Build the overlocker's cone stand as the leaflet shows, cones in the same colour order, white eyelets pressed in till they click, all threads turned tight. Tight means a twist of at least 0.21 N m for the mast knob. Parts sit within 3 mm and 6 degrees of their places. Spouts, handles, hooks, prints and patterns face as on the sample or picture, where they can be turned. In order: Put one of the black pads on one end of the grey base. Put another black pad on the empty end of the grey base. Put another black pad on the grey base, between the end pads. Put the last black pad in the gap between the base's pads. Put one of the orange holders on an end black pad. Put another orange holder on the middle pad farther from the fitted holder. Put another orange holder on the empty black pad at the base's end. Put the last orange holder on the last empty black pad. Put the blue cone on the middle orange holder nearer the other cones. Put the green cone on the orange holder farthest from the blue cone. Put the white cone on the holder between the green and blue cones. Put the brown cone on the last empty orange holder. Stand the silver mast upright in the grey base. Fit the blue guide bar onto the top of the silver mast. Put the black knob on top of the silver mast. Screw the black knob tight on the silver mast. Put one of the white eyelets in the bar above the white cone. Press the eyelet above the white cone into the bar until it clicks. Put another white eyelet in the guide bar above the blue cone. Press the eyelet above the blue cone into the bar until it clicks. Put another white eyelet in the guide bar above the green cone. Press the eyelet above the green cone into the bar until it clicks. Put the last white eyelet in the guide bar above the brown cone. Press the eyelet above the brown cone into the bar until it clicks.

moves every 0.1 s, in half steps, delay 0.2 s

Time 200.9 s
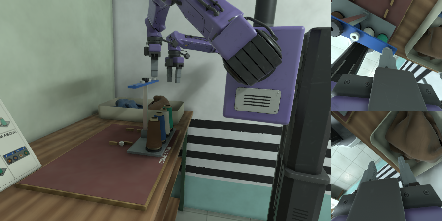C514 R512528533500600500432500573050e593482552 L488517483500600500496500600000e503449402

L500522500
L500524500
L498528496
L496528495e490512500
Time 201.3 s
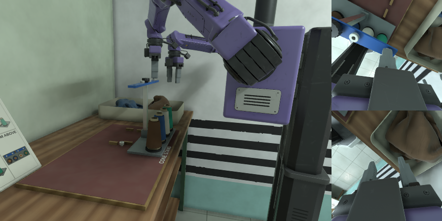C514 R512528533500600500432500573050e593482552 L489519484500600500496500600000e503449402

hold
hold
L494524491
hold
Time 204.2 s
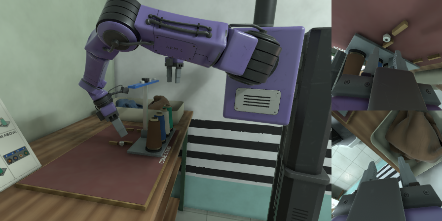C514 R512528533500600500432500573050e593483552 L462569439545588514470499595034e476481368

hold
hold
L495514497
L495530494
L495542494
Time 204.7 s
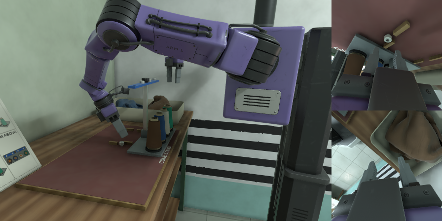C514 R512528533500600500432500573050e593483552 L462570439545588514470500595034e476481368

L497542498
L498532499
hold
hold
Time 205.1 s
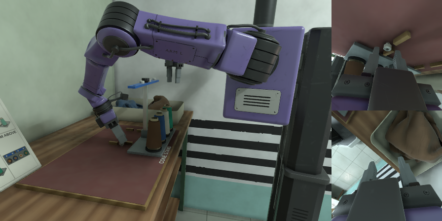C514 R512528533500600500432500573050e593483552 L461576438545588514470500596034e475484369

hold
hold
L500500500500500500475
hold
hold
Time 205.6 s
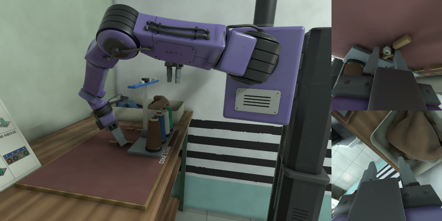C514 R512528533500600500432500573050e593483552 L461577438545588514470500595034e475485370

hold
L500488500
L500468500
L492436501500500500504e505472486
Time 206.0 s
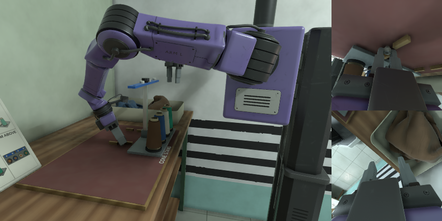C514 R512528533500600500432500573050e593483552 L461577438545588514470500595016e475485370

L483404503e508458489
L471380506e510454493
L465370507e513452499
L460366508e513456506
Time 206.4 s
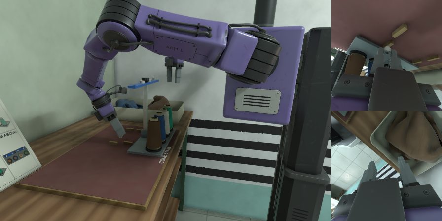C514 R512528533500600500432500573050e593482552 L459566439545588514470499595016e476481368

L460366508e513458512
L468364504e515454513
L482364497e518452506
L508368486e524444483
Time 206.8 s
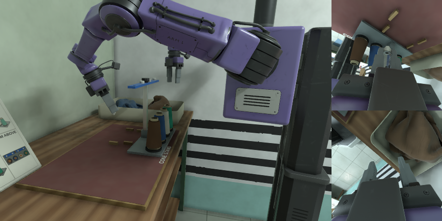C514 R512528533500600500432500573050e593482552 L453544440545588514470500595016e478473368

L538380471e530440455
L569402456e537440428
L593426446e541448409
L598452445e539462410
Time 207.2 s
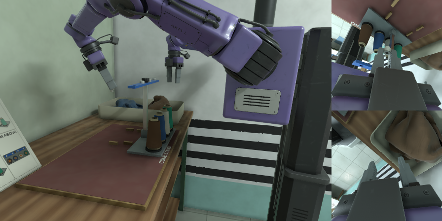C514 R512529534500600500432500573050e593483552 L454523438544588515470499595016e482464366

L586472455e533476426
L561488470e523488450
L533496484e511496474
hold
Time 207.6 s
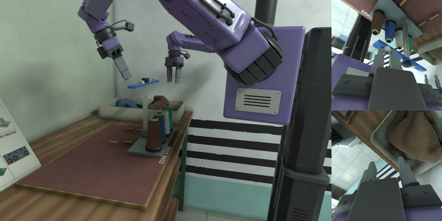C514 R512528533500600500432500573050e593483552 L468514430544589515470499595016e488457351

hold
hold
hold
L508504503
L513506506
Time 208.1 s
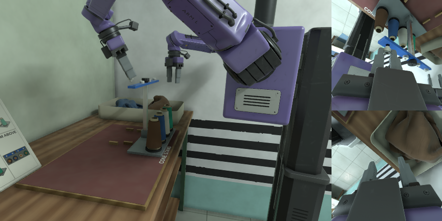C514 R512528533500600500432500573050e593483552 L472514428545588514470500595016e490456348

L517510507
L513512506
L509516504
L504518501
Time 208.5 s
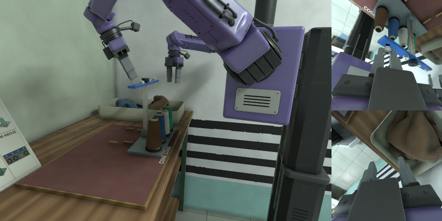C514 R512528533500600500432500573050e593483552 L473515429545588514470500595016e490456348

L501518498
L500518500
hold
hold
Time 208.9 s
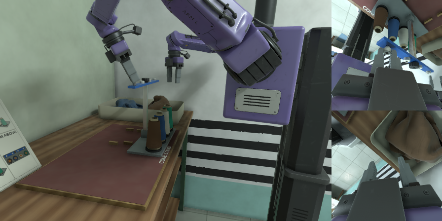C514 R512528533500600500432500573050e593483552 L475518429545588514470500595016e489457348

L500502500
hold
hold
L500502500500500500510
L500502500500500500509
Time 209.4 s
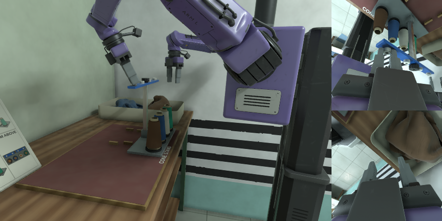C514 R512528533500600500432500573050e593483552 L475519429545588514470500596016e489457348

hold
hold
L500500500498500506500
L498498499494500518500
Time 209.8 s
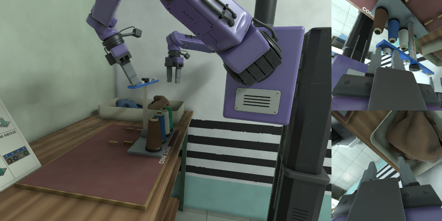C514 R512528533500600500432500573050e593483552 L475519429545588514470500596025e489457348

L497496500490500532500
L497494498487500540500
L498494499485500541500e525466503
L497494498487500542500
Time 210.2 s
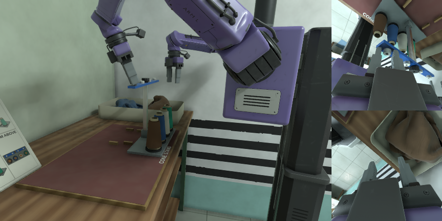C514 R512528533500600500432500573050e593483552 L474519429535593511470500595025e491455348

L496494499488500541500
L494494498488500541500
L496494499490500532500
L498494499493500520500
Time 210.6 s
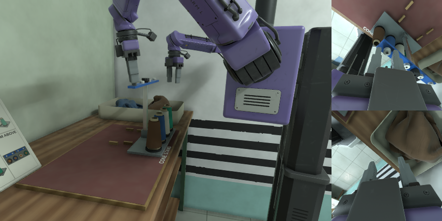C514 R512528533500600500432500573050e593482552 L474518429514599505470500595025e495449349

hold
hold
L498500499
L500498500500500500475
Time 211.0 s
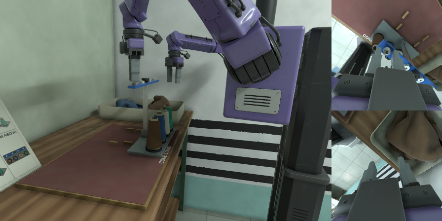C514 R512528534500600500432500573050e593482552 L473517429500600500470500595025e498445350

L500498500
hold
hold
L500502500
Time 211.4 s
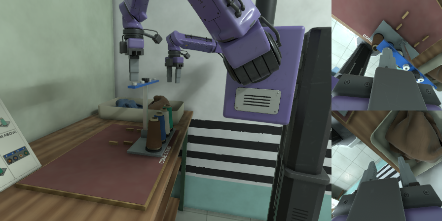C514 R512528533500600500432500573050e593482552 L473517429500600500470500595000e499445350

L500508500
L501514498
L501520498
L501522498
L500524500
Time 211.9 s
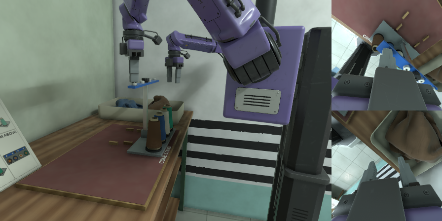C514 R512528533500600500432500573050e593482552 L473518428500600500470500595000e498445350

L499528502
L499528504
hold
hold
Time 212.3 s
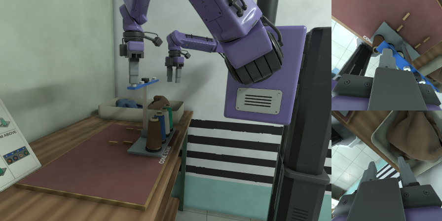C514 R512528533500600500432500573050e593482552 L473519427499600500470500595000e498445350

hold
L501504508e494506501
L502484511
L503466517
L504452525501498498500
L516456553500488500500
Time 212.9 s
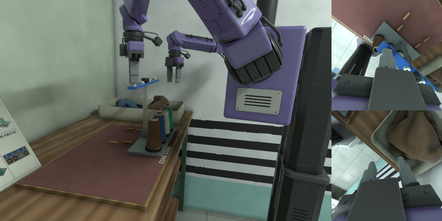C514 R512528533500600500432500573050e593483552 L473519428500600500470500595000e498446350

L526470585500476500538e510472583
R500500500 L532488614500466500500e508476609
L532502624500464500500e509484615
L527506607500468500500e511492599
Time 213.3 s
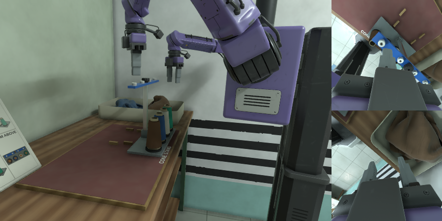C514 R512528533500600500432500573050e593482552 L475512435500600500465500594008e500442357

L523508578502478501500
L515504545
hold
hold
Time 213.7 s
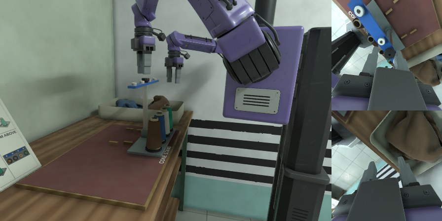C514 R512529534500600500432500573050e593482552 L479512452500600499450501586038e502440374

R500500500
hold
hold
L498500499500486500500
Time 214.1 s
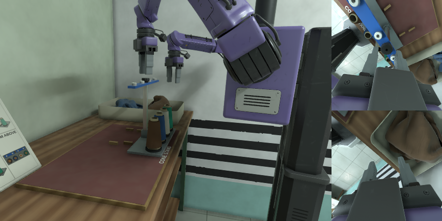C514 R512528533500600500432500573050e593482552 L481513456500600500447500585038e502440377

L498504499500472500500
L498506499500462500500
L500512500500464500500
L500520500500474500500
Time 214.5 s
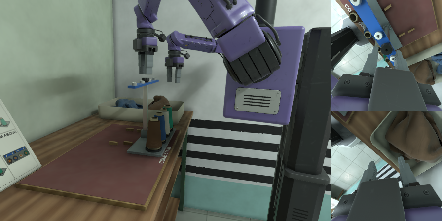C514 R512528533500600500432500573050e593482552 L481513456500600500442500581038e503439377

L501528498
L500526497e490506503
hold
L500506500
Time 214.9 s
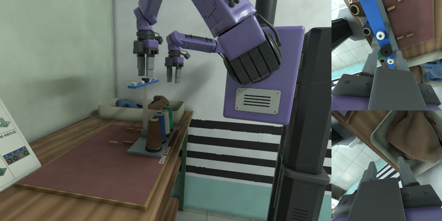C514 R512528533500600500432500573050e593482552 L481516456500600500429500570038e505438379

L500502500
hold
L500500500500500500486
hold
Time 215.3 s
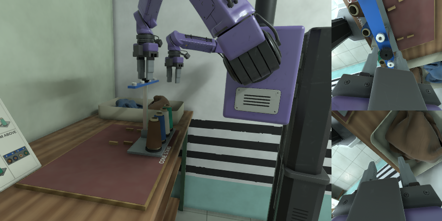C514 R512528533500600500432500573050e593482552 L481518456500600500429500570038e504439379

hold
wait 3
L500500500500496500500
L500500500500492500500
L500500500500492500500
